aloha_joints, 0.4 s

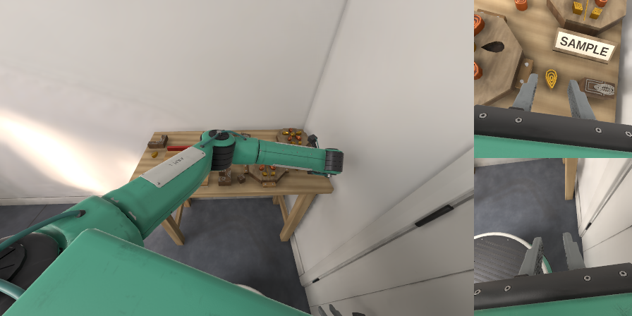R joints -48 -1 12 122 -140 45 -53, 257 -264 627, 59 26 -76, 43 -90 2, 30. L joints 76 -6 -96 66 -142 88 102, 707 -92 861, 60 29 -75, 42 -91 -1, 44. Torso joints 623. Base. Head 18 45. Camera 130 24 1417, 67 22 -71, 31 -95 0
[1.326, -0.097, -1.676, 1.144, -2.482, 1.536, 1.774, 0.40, -0.836, -0.012, 0.209, 2.134, -2.437, 0.782, -0.933, 0.27, 0.623, 0.000, 0.000, 0.000, 0.312, 0.790]

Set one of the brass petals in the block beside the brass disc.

[1.322, -0.092, -1.677, 1.142, -2.487, 1.524, 1.776, 0.34, -0.836, -0.012, 0.209, 2.133, -2.436, 0.782, -0.933, 0.27, 0.623, 0.000, 0.000, 0.000, 0.310, 0.788]
